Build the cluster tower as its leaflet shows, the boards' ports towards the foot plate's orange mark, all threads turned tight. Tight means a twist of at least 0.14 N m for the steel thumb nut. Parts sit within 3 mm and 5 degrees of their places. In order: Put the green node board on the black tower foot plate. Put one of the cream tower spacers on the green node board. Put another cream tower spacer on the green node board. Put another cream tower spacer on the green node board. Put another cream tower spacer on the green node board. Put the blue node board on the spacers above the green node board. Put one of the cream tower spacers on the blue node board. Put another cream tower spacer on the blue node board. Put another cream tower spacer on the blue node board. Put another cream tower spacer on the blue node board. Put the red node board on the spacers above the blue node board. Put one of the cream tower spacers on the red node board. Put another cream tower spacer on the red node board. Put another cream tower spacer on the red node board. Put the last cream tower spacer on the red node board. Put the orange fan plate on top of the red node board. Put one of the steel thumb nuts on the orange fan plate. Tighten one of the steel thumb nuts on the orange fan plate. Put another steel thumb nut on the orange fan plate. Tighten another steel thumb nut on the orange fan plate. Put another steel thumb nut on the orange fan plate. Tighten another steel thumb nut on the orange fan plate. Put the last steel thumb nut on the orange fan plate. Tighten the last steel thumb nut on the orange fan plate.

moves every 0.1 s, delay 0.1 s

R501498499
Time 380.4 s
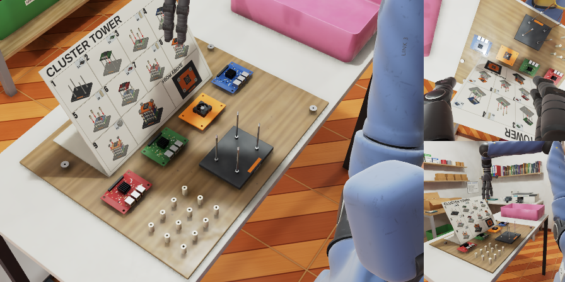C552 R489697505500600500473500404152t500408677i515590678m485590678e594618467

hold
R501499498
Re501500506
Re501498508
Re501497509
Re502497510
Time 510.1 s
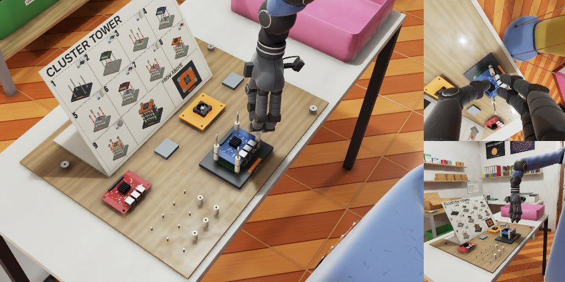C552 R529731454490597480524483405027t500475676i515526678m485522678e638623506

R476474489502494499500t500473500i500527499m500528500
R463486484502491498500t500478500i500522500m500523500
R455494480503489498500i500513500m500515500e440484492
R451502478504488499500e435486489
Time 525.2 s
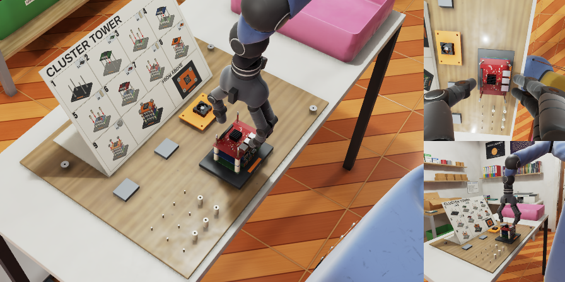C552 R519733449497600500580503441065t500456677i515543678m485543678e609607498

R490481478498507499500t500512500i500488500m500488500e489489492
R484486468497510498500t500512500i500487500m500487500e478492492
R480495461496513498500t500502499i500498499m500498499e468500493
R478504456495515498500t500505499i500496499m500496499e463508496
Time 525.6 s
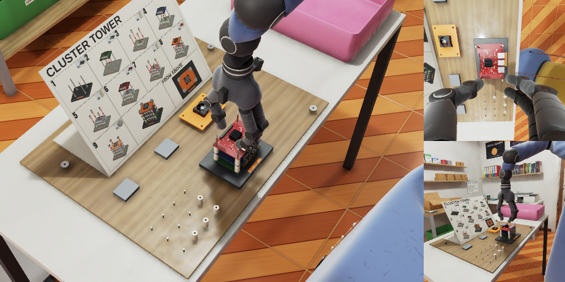C552 R513728437499600497571499430040t500468677i515531678m485531678e599603494

R479513456494516498500t500504500i500496500m500496500e461515499
R480520457494516498500t500503500i500498500m500498500
R480525458494515499500t500504499i500496499m500496499
R481527459494515500500t500502500i500497500m500497500
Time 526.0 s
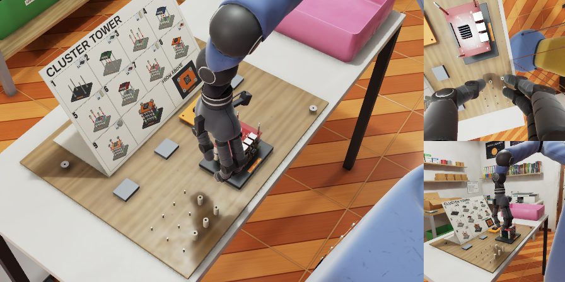C552 R504736418500599490553491416034t500471676i515528678m485528678e581611493

R481527459494516500500t500502500i500498500m500498500e465531502
R481527460495516500500t500504500i500497500m500497500e465531500
R483525463495514501500t500501500i500499500m500499500e471529500
R485521468495512501500t500503499i500497499m500497499e477528501
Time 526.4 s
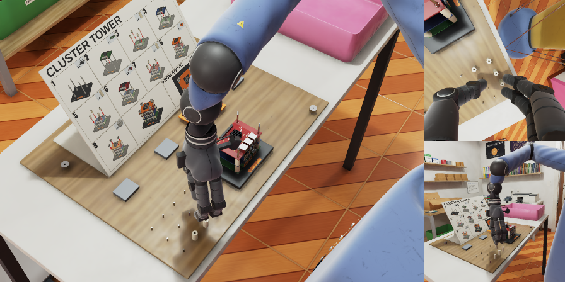C552 R495748402498598483533484407028t500475676i515525678m485525678e565623492

R489514477497509501500t500498501i500500501m500501501
R494509486498506501500
R498503493i500501501m500501501
Rt500499500
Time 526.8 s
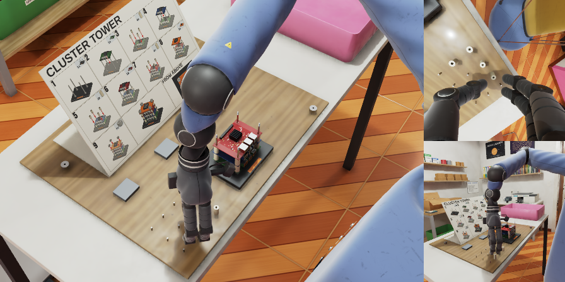C552 R492752395495598480524481405030t500474677i515525678m485526678e559629492

hold
R499500499
hold
hold
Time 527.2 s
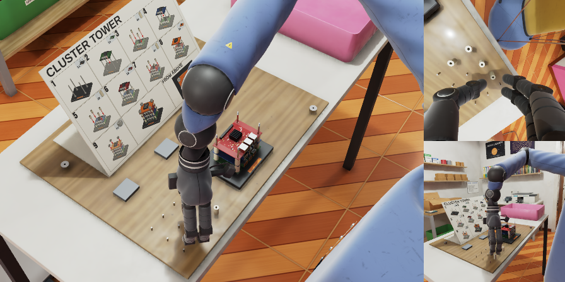C552 R492753395495598479524481405030t500473677i515525678m485526678e559629492

hold
R500501499t500505500i500494500m500494500
R500503499
R500507499t500505500i500494500m500494500
R500510499t500505500i500494500m500494500
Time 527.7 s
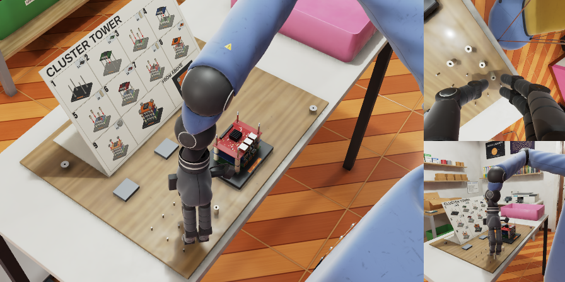C552 R492754395495598479524481405020t500478677i515520679m485520678e558630492

R499511499t500505500i500494500m500494500
R499510499t500505500i500494500m500494500
R500507499t500505500i500494499m500494499
Rt500505500i500494499m500494499
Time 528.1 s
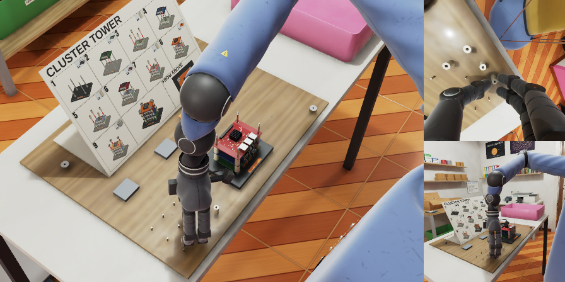C552 R492759395495598479524481405007t500484677i515513678m485513678e557634493

R500500499t500505500i500497500m500494500
Rt500499500i500499500
Rt500502499i500497499m500500499
Rt500504498i500494498m500499499
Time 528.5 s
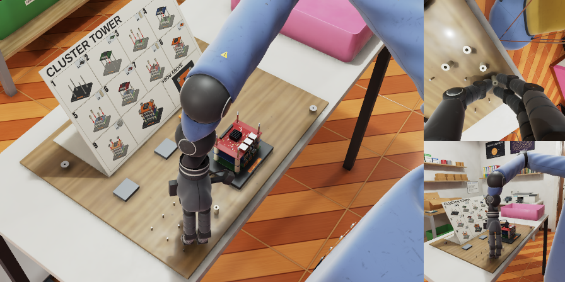C552 R492759395495598479524481405002t500485677i515513679m485508678e557634493

Rt500506497i500494497m500499498
R500499499t500505498m500499499
R500496499
R500492499i500494498
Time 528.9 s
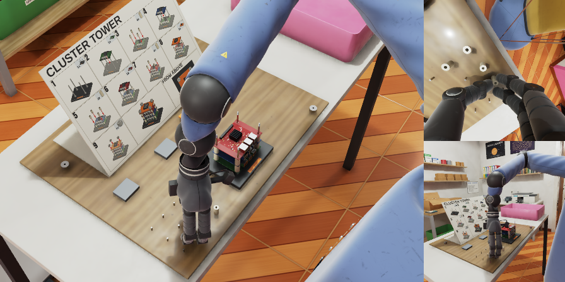C552 R492758395495598479524481405000t500487676i515512678m485507676e557634493

R501486503
R503481509
R505477520i500493498m500499500e529484510
R507474530e537482511
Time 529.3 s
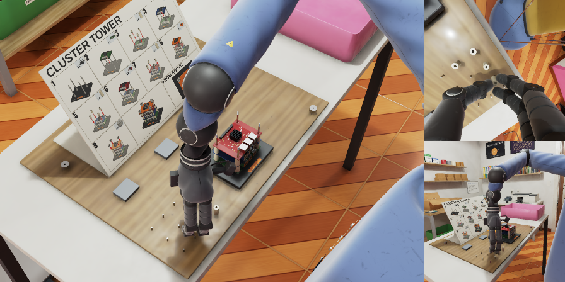C552 R494750402495598479524481405000t500487676i515512679m485507676e564628495

R509473539i500493497e545484514
R510474544e548486514
R510475545e547487512
R510475545e546488510
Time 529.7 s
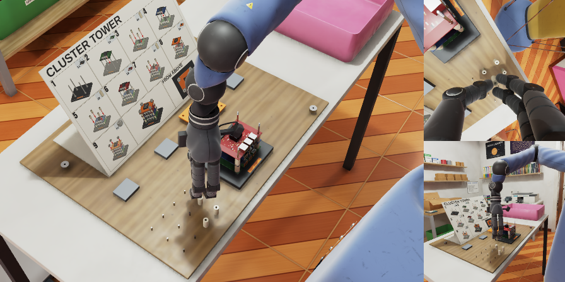C552 R498740419494598479524481405000t500487676i515512678m485506676e584621500

R511475545e545489508
R511475545e542489505
R510477541e537490503
R508480535e530492502
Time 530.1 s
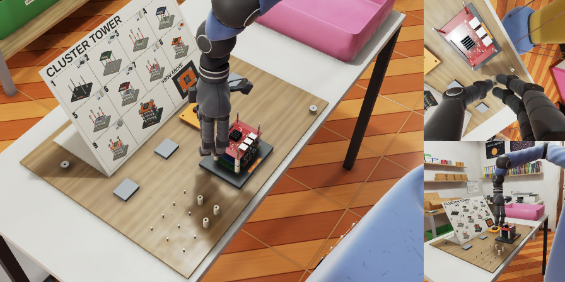C552 R503729440494598479524481405000t500487676i515512678m485506676e603617502

R505486524e520495501
R503491514e511497500
R501496505e505498500
hold
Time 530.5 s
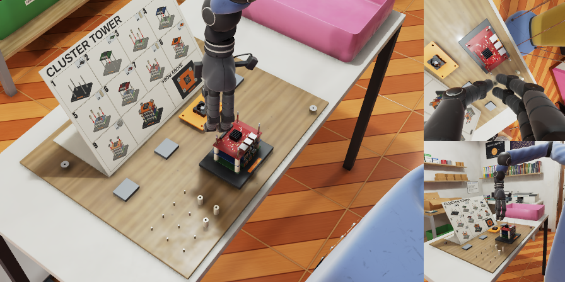C552 R505726446495598479524481405000t500487676i515512678m485506676e609615502

hold
hold
R500499499
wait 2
R500501498501500501500
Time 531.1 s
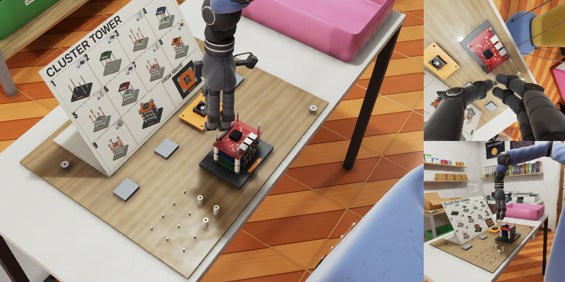C552 R505726446495598479524481405000t500487676i515512678m485506676e608615502

R500503498501501502500
R500506499501501502500
R500508499
R500508498501500501500
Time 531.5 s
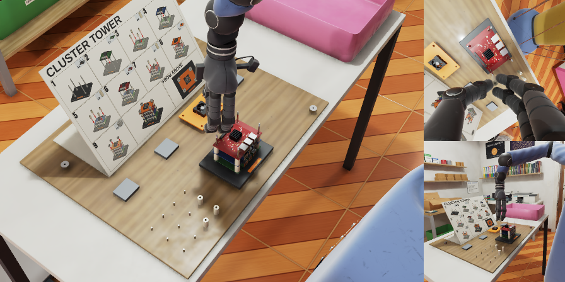C552 R505729446493598481523483404000t500487676i515512678m485506676e609617503

R499507499
R499504499
R500502498
hold
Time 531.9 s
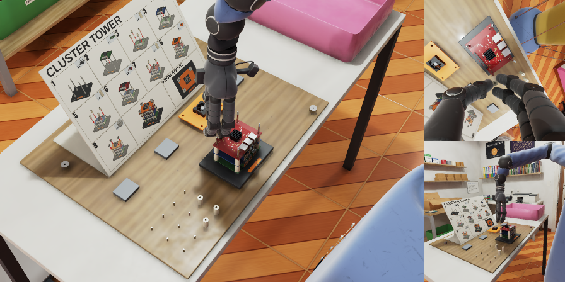C552 R505731446492598481523483404000t500487676i515512678m485506676e608618504

hold
R500499499
hold
hold
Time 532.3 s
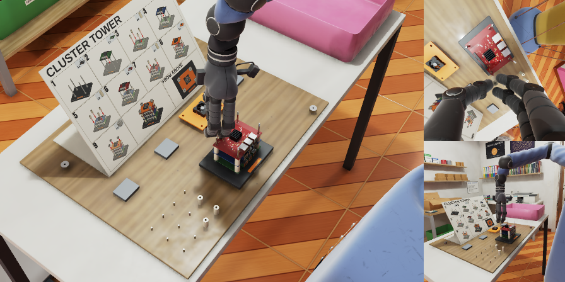C552 R505732446492598481523483404000t500487676i515512678m485506676e609618504

R500501499
R500503499
R499507498
R499512498
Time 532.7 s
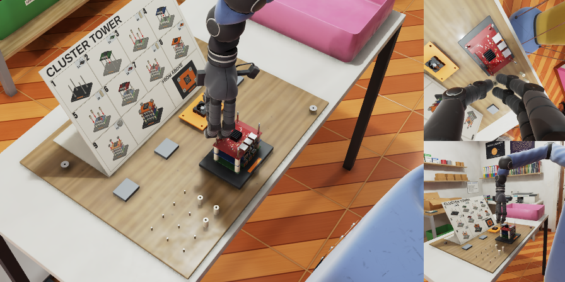C552 R505733446492598481523483404000t500487676i515512678m485506676e608619504

R500514499
R500513499
R500509499
R500505499i500492497
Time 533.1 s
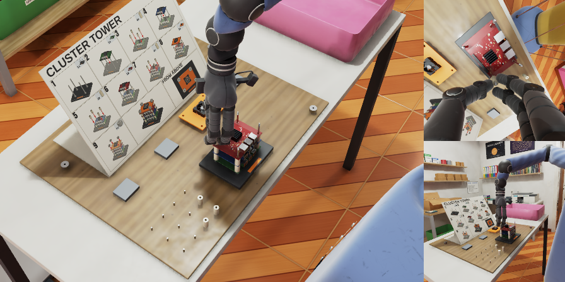C552 R504739446492598481523483404000t500487676i515512678m485506676e606623506

hold
hold
hold
R500498499t500502500i500496499
R500497499t500501500i500499500e502497499
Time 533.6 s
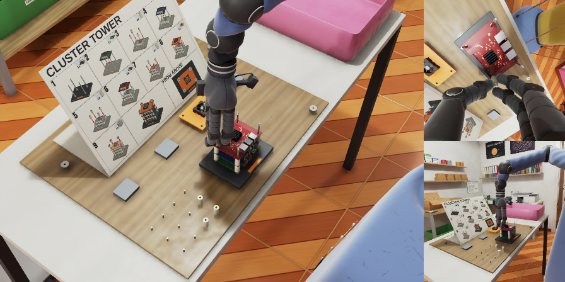C552 R505740446492598481523483404000t500487676i515512678m485506676e606623506

R500494499t500498500i500501500m500502500
R500490498t500497499i500502499m500503500
R500483497t500496499i500503499m500505500
R499477495t500492500i500508500m500511501
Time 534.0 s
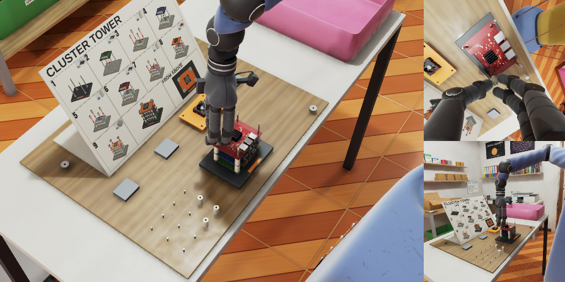C552 R505737446492598481523483404004t500485676i515514678m485508676e607620505

R496477488500502500500t500489501i500511500m500515501
R492482480500503499500m500513502
R489495472499504499500m500508501e481496495
R488509466499505499500
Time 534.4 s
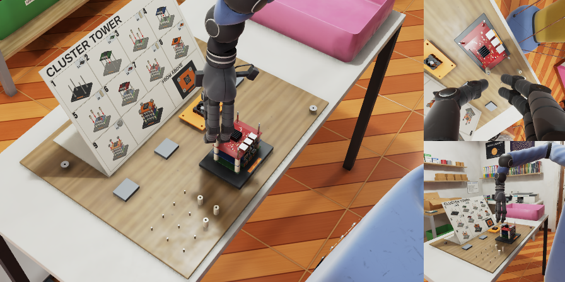C552 R502729438492598481519483403028t500474677i515525678m485523678e603616502

R488521465499506499500m500502500
R489529467499506499500
R490532470499506500500
R491532473499505500500e471522501
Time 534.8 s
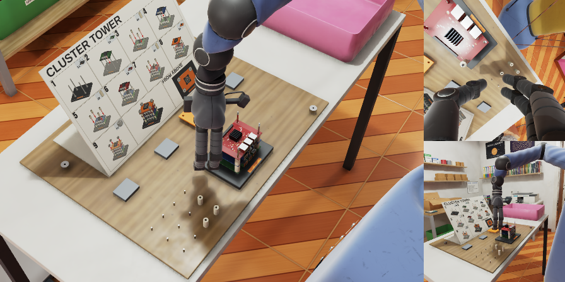C552 R497739426492598481511482402030t500473677i515526678m485525678e588623502

R493528479500504500500e476518500
R495524485500503500500e482517501
R498516492
R500509497
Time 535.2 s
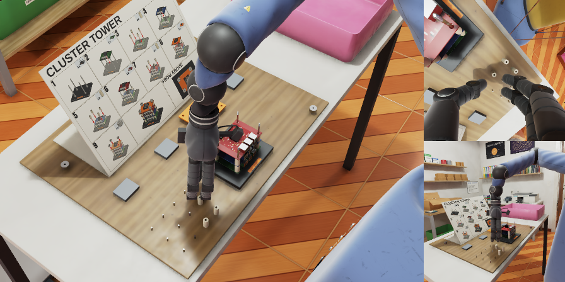C552 R495751418492598481506481402030t500473677i515526678m485525678e579629501

hold
hold
hold
hold
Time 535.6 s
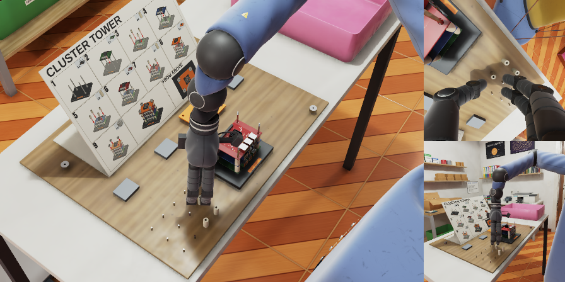C552 R495752418491598481506481402030t500473677i515526678m485525678e579630502

hold
R500501499t500505500i500495500m500495500
R500504499
R500507499t500505500i500495500m500495500
R500510498t500505500i500495500m500495500
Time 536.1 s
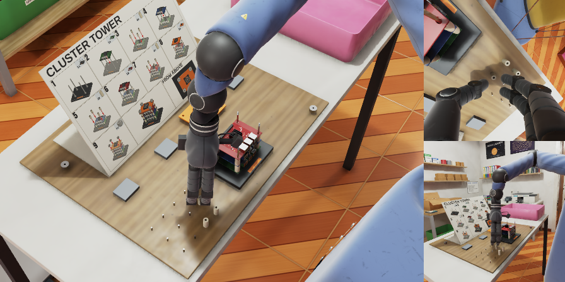C552 R495754418491598481506481402021t500478677i515521678m485521678e578632502

R500511498t500505500i500495500m500495500
R500510499t500505500i500495500m500495500
R500506499t500505500i500495500m500495500
R500503499t500505500i500495500m500495500
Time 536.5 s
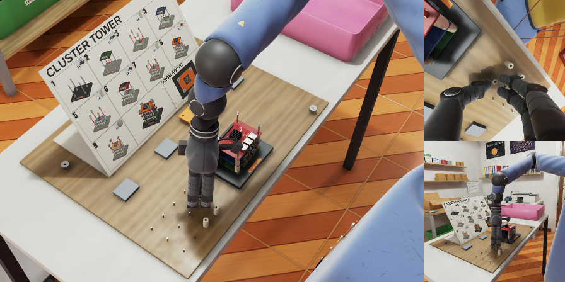C552 R495759418491598481506481402007t500485677i515515678m485514678e577635503

Rt500505500i500495500m500495500
Rt500502500i500498500m500495500
Rt500499500i500500499m500495500
Rt500503499i500497499m500499500
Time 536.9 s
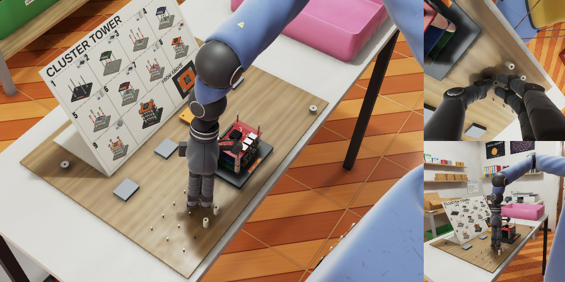C552 R495759418491598481506481402003t500486677i515514679m485509678e577635503

Rt500506498i500494498m500499499
Rt500508497i500493498m500498498
R499497498
R500494499
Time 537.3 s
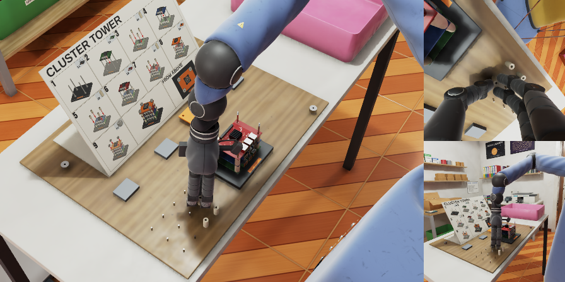C552 R495759418491598481506481402000t500489676i515514679m485507677e577635503

R501489501t500505498i500492497
R502483503e511489500
R505474508500498500500e519482500
R507466514500497500500e528478501
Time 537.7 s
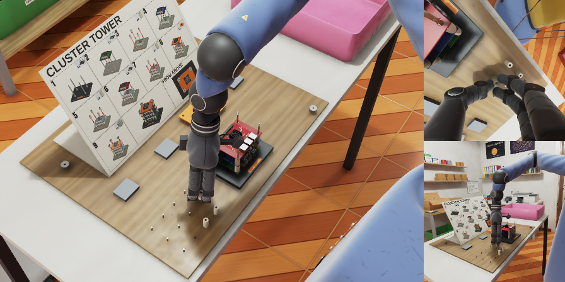C552 R496752421491598481507481402000t500489676i515514679m485507676e582630503

R510459519500497500500e535476501
R511456522500496500500e537476500
R512458524500496499500e537478499
R513463527500496499500e537482499
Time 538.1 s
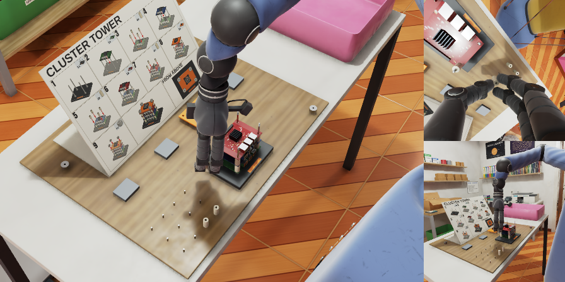C552 R501734430492598480512481403000t500489676i515514679m485507676e597619502

R515473532500496499500e538488501
R518482538500496499500e538493503
R521491542500496499500e538500505
R521496543501496500500e537503505
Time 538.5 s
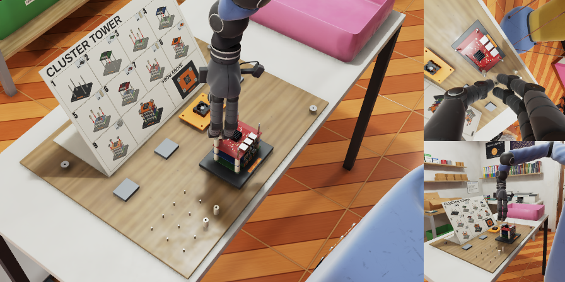C552 R509726446493598479518481404000t500489676i515514679m485507676e614616503

R520500541501496500500e532504503
R517499534501497499500
R511498524501498499500
R506499514
